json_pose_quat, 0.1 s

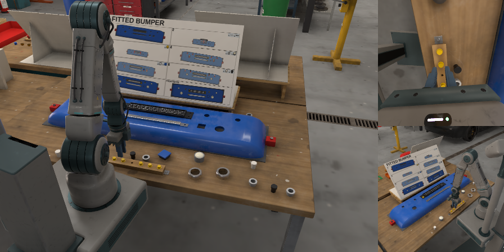R 336 95 65, 0 0 -100, 99 15 0, 20. Base. Camera -457 -559 890, 75 33 -57, 41 -91 0
{"arm": {"position": [0.336, 0.095, 0.065], "rotation": [0.001, 0.652, 0.758, -0.001], "gripper": 0.020}, "base": [0.000, 0.000, 0.000]}

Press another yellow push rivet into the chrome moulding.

{"arm": {"position": [0.336, 0.095, 0.059], "rotation": [0.001, 0.649, 0.761, -0.001], "gripper": 0.026}}
